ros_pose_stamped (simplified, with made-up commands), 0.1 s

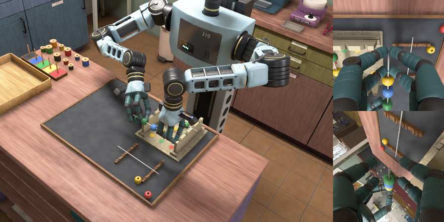R 517 33 135, 57 60 -56, -71 0 -71, 33, tips 19 -25 131, 19 24 131, -19 24 131, -19 -24 131. L 516 173 143, 0 5 -100, 100 0 0, 0, tips 19 8 131, 19 -8 131, -19 -8 130, -19 8 131. Base. Camera 1174 576 949, -62 -41 -67, -61 79 8
right_pose: {position: {x: 0.5166, y: 0.0329, z: 0.1347}, orientation: {x: -0.704, y: 0.535, z: -0.049, w: 0.466}}
right_gripper: {position: 0.0328}
right_thumb: {thumb_x: 0.0186, thumb_y: -0.0246, thumb_z: 0.1313}
right_index: {index_x: 0.0186, index_y: 0.0244, index_z: 0.1308}
right_middle: {middle_x: -0.0186, middle_y: 0.0236, middle_z: 0.1307}
right_ring: {ring_x: -0.0186, ring_y: -0.0241, ring_z: 0.1308}
left_pose: {position: {x: 0.5161, y: 0.1728, z: 0.1427}, orientation: {x: -0.708, y: -0.706, z: -0.019, w: 0.018}}
left_gripper: {position: 0.0000}
left_thumb: {thumb_x: 0.0185, thumb_y: 0.0082, thumb_z: 0.1305}
left_index: {index_x: 0.0186, index_y: -0.0077, index_z: 0.1306}
left_middle: {middle_x: -0.0186, middle_y: -0.0081, middle_z: 0.1305}
left_ring: {ring_x: -0.0186, ring_y: 0.0079, ring_z: 0.1305}
base: {forward: 0.0000, left: 0.0000, turn_left: 0.000}

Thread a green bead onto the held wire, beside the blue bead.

right_pose: {position: {x: 0.5027, y: 0.0121, z: 0.1488}, orientation: {x: -0.705, y: 0.533, z: -0.048, w: 0.465}}
right_gripper: {position: 0.0326}
right_thumb: {thumb_x: 0.0186, thumb_y: -0.0247, thumb_z: 0.1312}
right_index: {index_x: 0.0186, index_y: 0.0245, index_z: 0.1307}
right_middle: {middle_x: -0.0186, middle_y: 0.0240, middle_z: 0.1308}
right_ring: {ring_x: -0.0186, ring_y: -0.0241, ring_z: 0.1309}
left_pose: {position: {x: 0.5160, y: 0.1726, z: 0.1429}, orientation: {x: -0.708, y: -0.706, z: -0.019, w: 0.018}}
left_thumb: {thumb_x: 0.0185, thumb_y: 0.0058, thumb_z: 0.1294}
left_index: {index_x: 0.0186, index_y: -0.0035, index_z: 0.1290}
left_middle: {middle_x: -0.0186, middle_y: -0.0027, middle_z: 0.1282}
left_ring: {ring_x: -0.0186, ring_y: 0.0025, ring_z: 0.1283}
